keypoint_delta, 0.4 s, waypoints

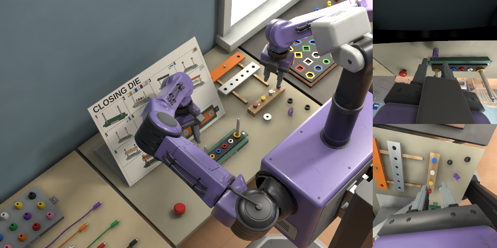R 254 1367 1156, 0 100 -1, 89 0 -45, 33. L -21 1427 951, 16 94 -30, 88 0 47, 37. Base. Camera 1496, -2 81 58, 100 2 0

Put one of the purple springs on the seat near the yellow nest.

R500500501501500500501500500 L502540497500500500500500500 B500500500
